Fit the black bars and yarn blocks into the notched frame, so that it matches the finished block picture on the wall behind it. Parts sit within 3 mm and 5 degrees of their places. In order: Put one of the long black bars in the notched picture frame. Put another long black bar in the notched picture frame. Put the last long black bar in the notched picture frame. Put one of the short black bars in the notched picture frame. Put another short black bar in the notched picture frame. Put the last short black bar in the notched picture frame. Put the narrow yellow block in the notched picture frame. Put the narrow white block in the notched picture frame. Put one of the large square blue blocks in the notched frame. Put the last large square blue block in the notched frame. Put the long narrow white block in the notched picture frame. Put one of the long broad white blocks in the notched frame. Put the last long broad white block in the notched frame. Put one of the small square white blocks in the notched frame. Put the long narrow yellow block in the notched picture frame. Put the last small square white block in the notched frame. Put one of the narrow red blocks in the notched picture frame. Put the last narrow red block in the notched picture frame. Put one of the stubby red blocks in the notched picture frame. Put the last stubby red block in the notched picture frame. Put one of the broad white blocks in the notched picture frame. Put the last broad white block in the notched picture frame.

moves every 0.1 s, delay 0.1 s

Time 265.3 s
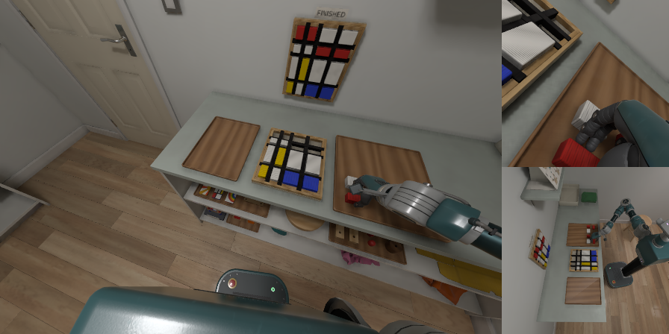C554 R590630310500600500529500596033t515522624i524571625m506571625r490541566l479539560e626554219

hold
Rt500503500i500497500m500497500
Rt500505500i500495500m500495500
Ri500495500m500495500
Rt500504500i500495500m500494500
Rt501504499i499499499m500498499
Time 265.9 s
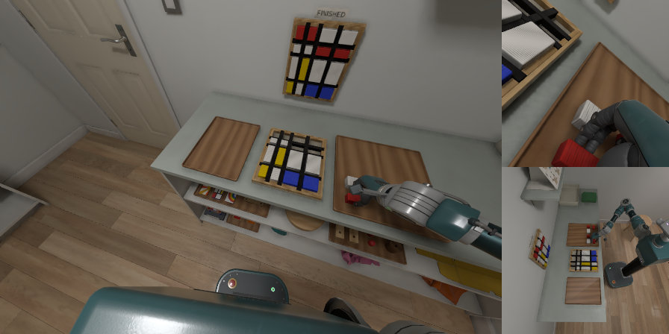C554 R590630310500600500529500596026t515525625i524566626m506566626r490541566l479539560e626554219

Rt501511498i499496499m500496498r500500498l500500498
Rt502517495i499494498m500494497r500500497
Rt502517495i499492498m500492497r500500497l501500497
Rt501517495i499491498m499491497r500500497
R499497500r500500497l501501498
